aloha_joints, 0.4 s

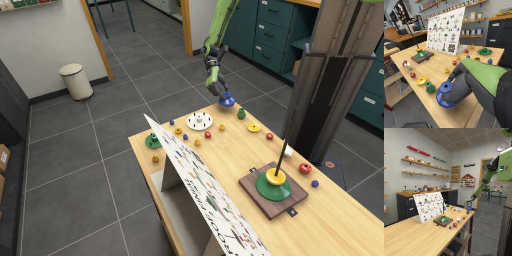R joints -54 55 70 45 95, 168 -439 848, 20 66 -72, 96 -29 0, 14, tips 15 26 124, 16 68 125, 6 44 68, -10 40 61. Torso joints 824. Camera 975 -286 1403, -68 -28 -67, -31 95 -8
[-0.935, 0.957, 1.230, 0.788, 1.654, 0.15, 0.015, 0.026, 0.124, 0.016, 0.068, 0.125, 0.006, 0.044, 0.068, -0.010, 0.040, 0.061, 0.824]

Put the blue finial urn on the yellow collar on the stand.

[-0.895, 1.065, 1.382, 0.606, 1.808, 0.00, 0.017, 0.047, 0.118, 0.018, 0.047, 0.119, 0.006, 0.044, 0.064, -0.010, 0.041, 0.058, 0.824]
